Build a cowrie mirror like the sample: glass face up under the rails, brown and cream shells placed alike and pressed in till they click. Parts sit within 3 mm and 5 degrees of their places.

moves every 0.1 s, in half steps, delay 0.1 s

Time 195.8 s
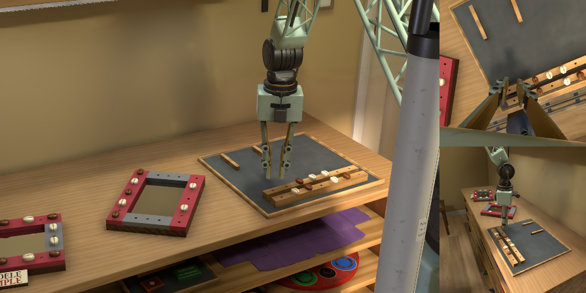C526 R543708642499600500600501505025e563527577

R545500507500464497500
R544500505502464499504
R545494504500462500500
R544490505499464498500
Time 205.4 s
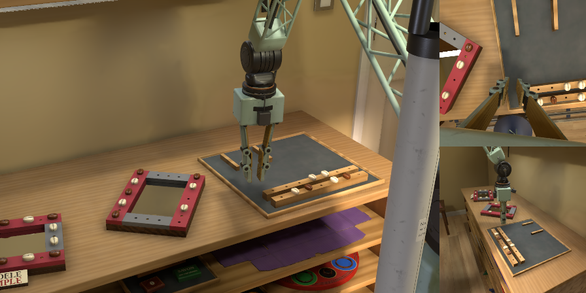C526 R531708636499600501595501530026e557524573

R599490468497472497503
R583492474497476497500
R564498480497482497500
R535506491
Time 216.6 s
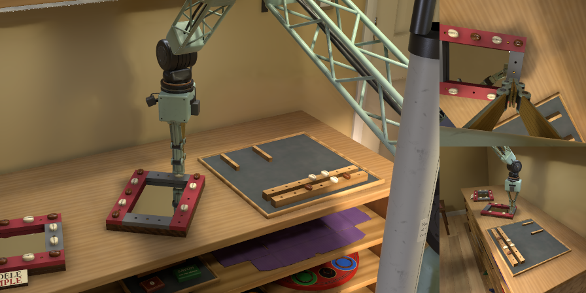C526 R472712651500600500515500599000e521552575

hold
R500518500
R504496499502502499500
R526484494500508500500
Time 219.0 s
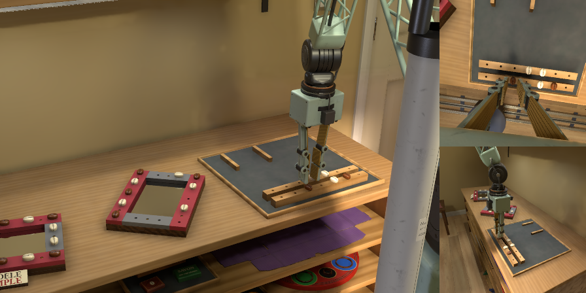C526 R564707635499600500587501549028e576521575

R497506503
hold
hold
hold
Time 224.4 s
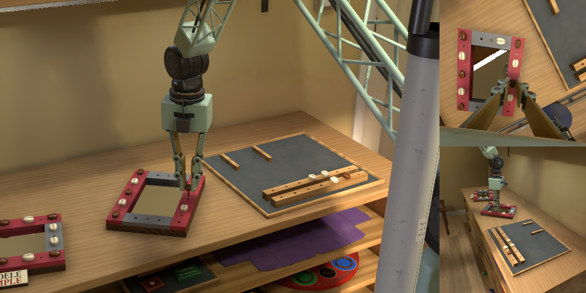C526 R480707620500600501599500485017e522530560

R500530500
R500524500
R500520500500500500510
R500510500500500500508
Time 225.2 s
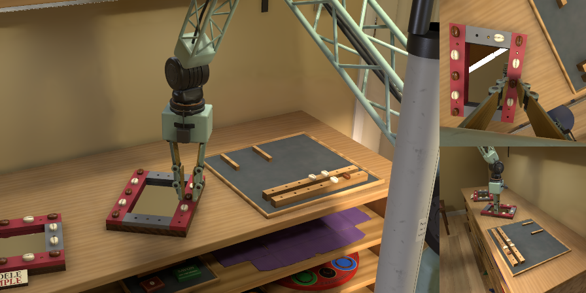C526 R480714620500600500599500485025e521534563

R500484500
R502470499500500500475
R502474499
hold
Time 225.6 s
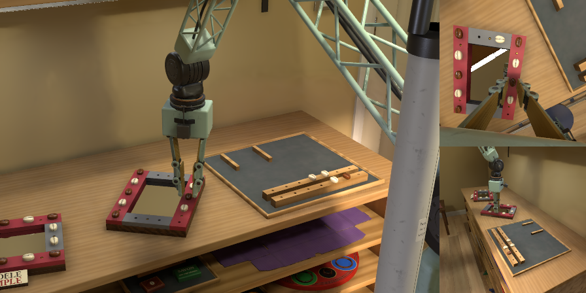C526 R481709620499600500599501485020e523531561

hold
hold
hold
R500502500
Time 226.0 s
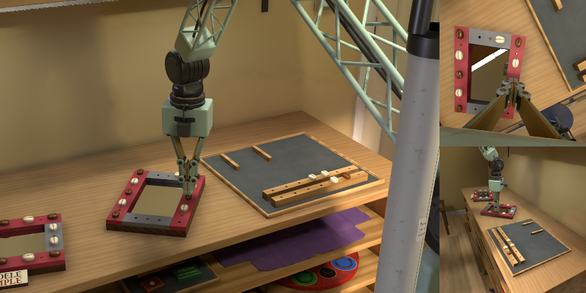C526 R480709620500600500599500485000e522531561

R500514500
R500528500
R500536500
R499540498
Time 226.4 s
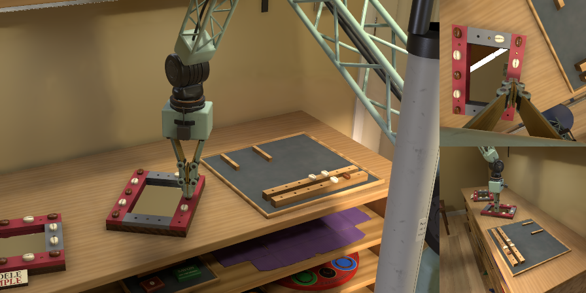C526 R480712620500600500599500485000e522533562

R500542500
hold
hold
R499518498
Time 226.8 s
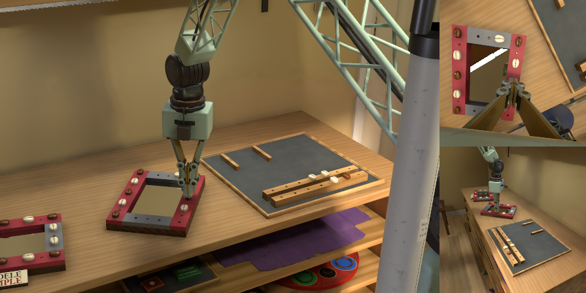C526 R480712620500600500599500485000e522533562

R503496500
R525484508500494500500
R551474517500488500508
R580480526500484500500
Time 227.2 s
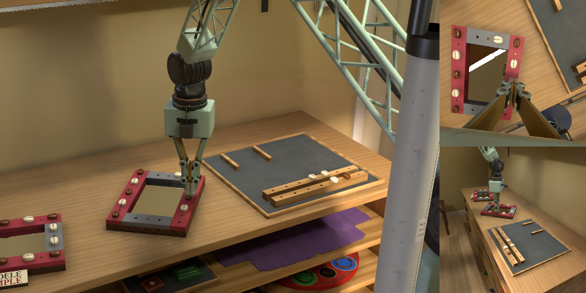C526 R486709621500600500599500489000e526530562

R595492532500480500510
R605502534500478500500
R602502534500478500503
R602498534500478497500
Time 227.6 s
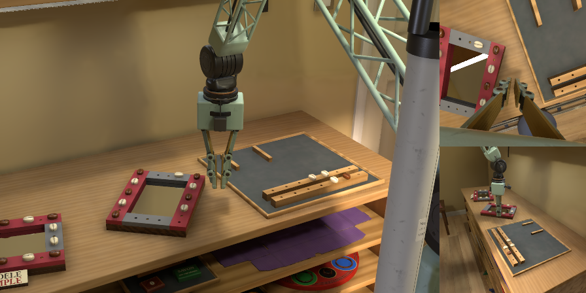C526 R506708628499600500600501504013e539527568

R602498534500478497504
R602500534500478497500
R602500534500478497504
R602500534500478497500
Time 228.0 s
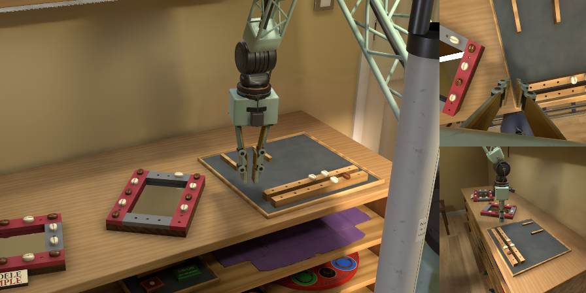C526 R528708636499600500598501521021e553526573

R605500534502478499504
R602500534502478499500
R602500534500478497503
R601494532502478496500
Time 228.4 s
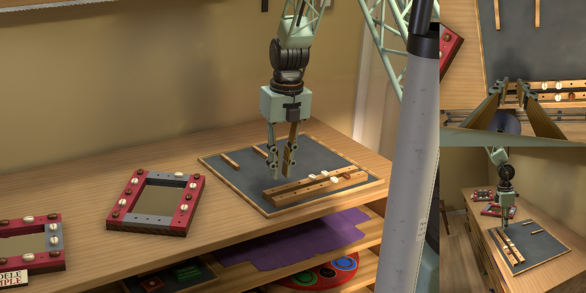C526 R550708643498600499593502537027e568527578

R598490532502480496500
R583490527500482497500
R563498522500486497500
R536506511
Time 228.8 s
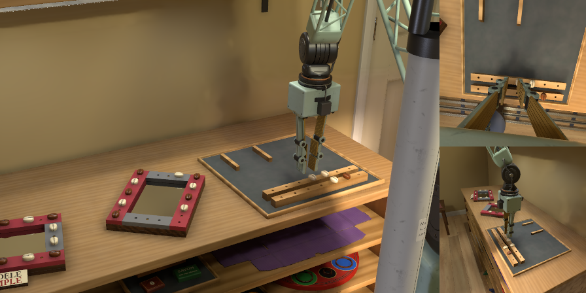C526 R567706649499600499587502549027e579527581

R511508504503498497503
R498508501
R499504498500500497500
hold
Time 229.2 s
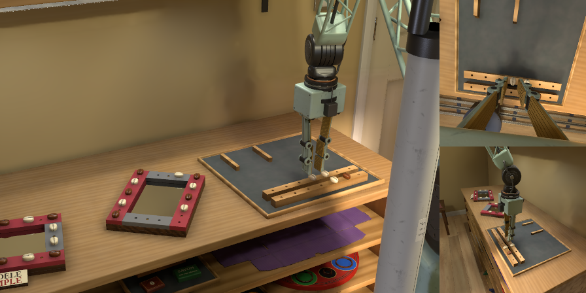C526 R569708650500600500587500550030e580528581

hold
hold
R500514500
R500526500
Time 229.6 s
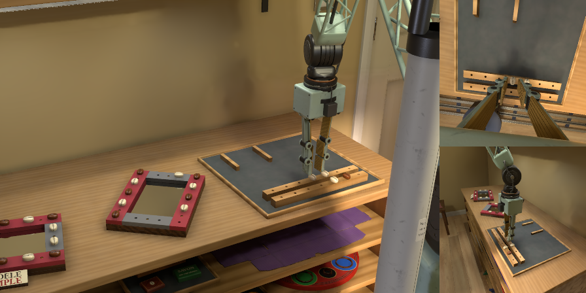C526 R569708650500600500587500550031e579528582

R500530500
R500524500
R500514500
hold
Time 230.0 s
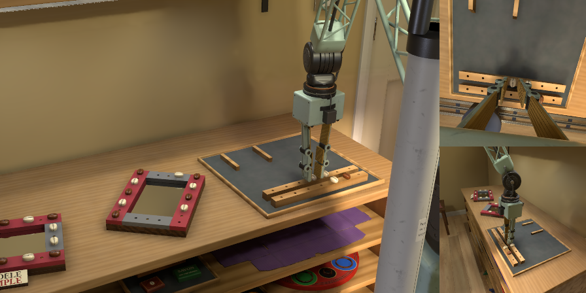C526 R569714650500600500587500550030e579532584

R500500500
R500500500500500500484
hold
hold
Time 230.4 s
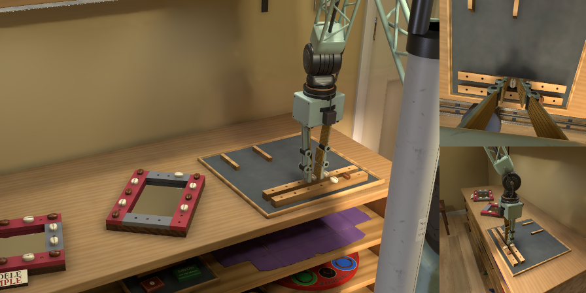C526 R569714650500600500587500550019e579532584

hold
R500500500500500500494
hold
hold
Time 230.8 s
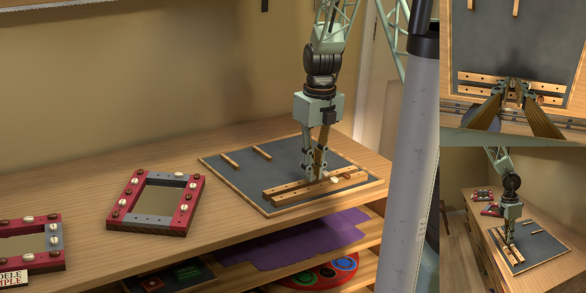C526 R569714650500600500587500550017e579532584

hold
R500482500
R500466500
R497452500
R487454500500498500500
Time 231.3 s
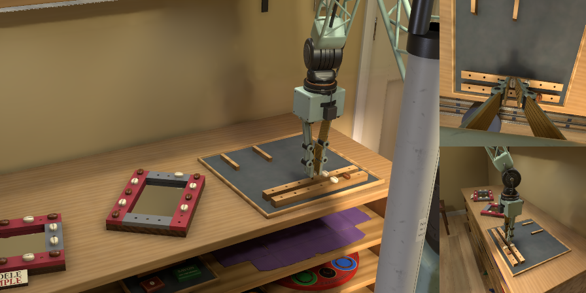C526 R569708650500600501587500550017e579528581

R457464502498490501500
R426476505500482500500
R403492506499478498500
R395498506499476498500
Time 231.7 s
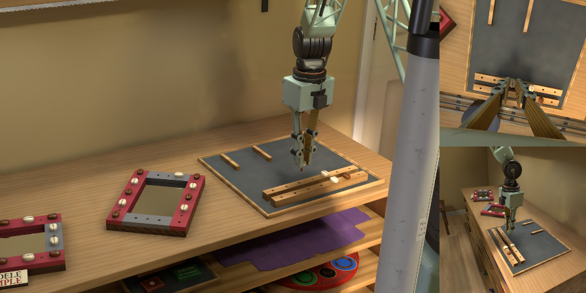C526 R555702650500600500581500559017e571526578

R392500505501476502500
R392502505500476503500
R392500505501476504500
R395500506500476503500
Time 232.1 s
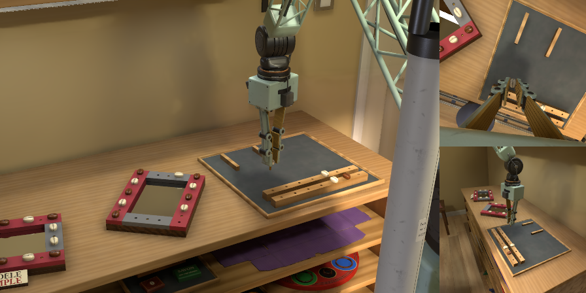C526 R532702651501600499569500572017e557530577

R395500506503476503500
R392500505503476503500
R392500505500476503500
R392500505500476503500
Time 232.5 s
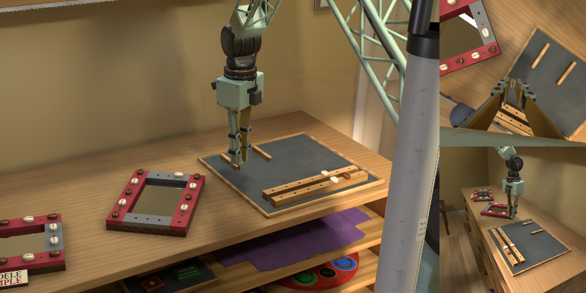C526 R510702652501600500555500583017e543535576

R393502507500476503500
R393500504503476503500
R392502505503476503500
R392500505503476503500
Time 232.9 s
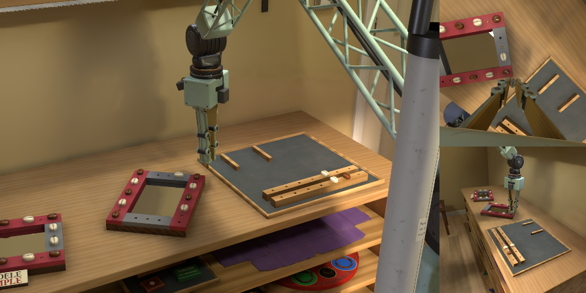C526 R487702653501600500540500592017e531542574

R393500507500476503500
R395502506501476504500
R397502506501478504500
R405502505503480503500
